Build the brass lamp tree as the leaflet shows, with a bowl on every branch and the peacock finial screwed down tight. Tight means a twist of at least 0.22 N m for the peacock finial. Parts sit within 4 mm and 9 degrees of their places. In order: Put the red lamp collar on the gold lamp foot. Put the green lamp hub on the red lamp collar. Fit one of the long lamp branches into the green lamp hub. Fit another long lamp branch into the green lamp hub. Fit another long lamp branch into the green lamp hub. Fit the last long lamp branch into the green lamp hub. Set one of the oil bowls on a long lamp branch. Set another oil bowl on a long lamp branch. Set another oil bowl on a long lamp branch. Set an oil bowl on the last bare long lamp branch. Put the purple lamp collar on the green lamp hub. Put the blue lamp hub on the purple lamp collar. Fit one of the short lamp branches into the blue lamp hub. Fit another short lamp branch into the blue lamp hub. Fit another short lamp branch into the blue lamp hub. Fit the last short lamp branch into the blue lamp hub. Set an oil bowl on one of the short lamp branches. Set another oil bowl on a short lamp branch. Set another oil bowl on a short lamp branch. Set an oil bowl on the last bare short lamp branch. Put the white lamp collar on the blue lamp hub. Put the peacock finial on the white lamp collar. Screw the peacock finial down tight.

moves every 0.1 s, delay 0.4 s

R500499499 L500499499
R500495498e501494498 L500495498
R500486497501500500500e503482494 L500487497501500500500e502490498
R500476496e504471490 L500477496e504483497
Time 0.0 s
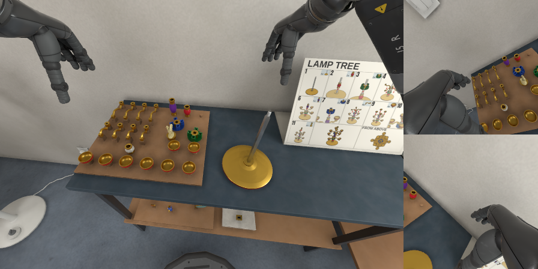C549 R545548350500600500492500600096t515488623i521606624m504606625r487607622l472604602e603546295 L437543325500600500508500400096t515512623i521394624m504394625r487393622l472396602e385546276 E495539

R501470497e502465489 L501471497e507479498
R501470498e501464490 L501470498e508477498
R500475500e500469491 L500475500e506480497
R500479501e500471492 L499478501e505481496
R500482502e500473492 L500482501e504482495
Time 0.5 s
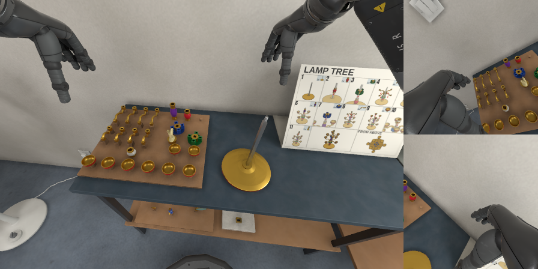C548 R545547352500600500491500600096t515488623i521606624m504606625r487607622l472604602e604545296 L437542327500600501508501400096t515512623i521394624m504394625r487393622l472396602e385548278 E495539

R500489501e501479493 L500489501e502487495
R500497500499500500500e502491496 L500497500499500500500
hold
R500500500500500500500 L500500500
hold
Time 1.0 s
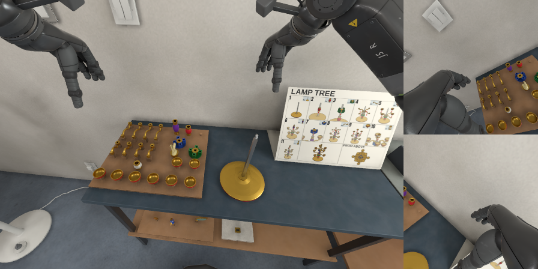C544 R544550360500600500491500600096t515488623i521606624m504606625r487607622l472604602e604544299 L436545335500600501508501400096t515512623i521394624m504394625r487393622l472396602e388552284 E495539

hold
hold
B502505499
B505515496
B508526492
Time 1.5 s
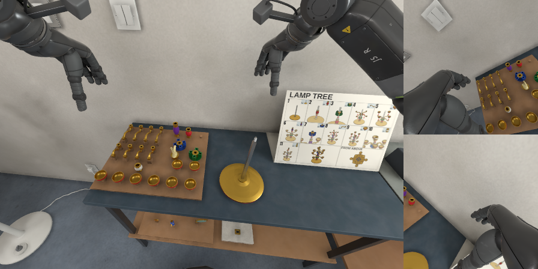C544 R544551361500600500491500600096t515488623i521606624m504606625r487607622l472604602e604543299 L436547336500600500508500400096t515512623i521394624m504394625r487393622l472396602e388552284 E495539

B512537489
B516546487
B519555485
B520560483
B521562482
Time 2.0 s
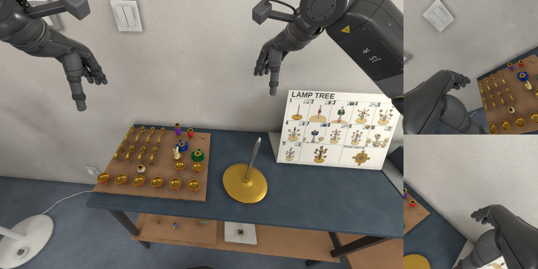C544 R544552361500600500491500600096t515488623i521606624m504606625r487607622l472604602e603543299 L435546336499600500508500400096t515512623i521394624m504394625r487393622l472396602e388552284 E495539

B521563482
B521563482
B520560483
B519554485
B516546487
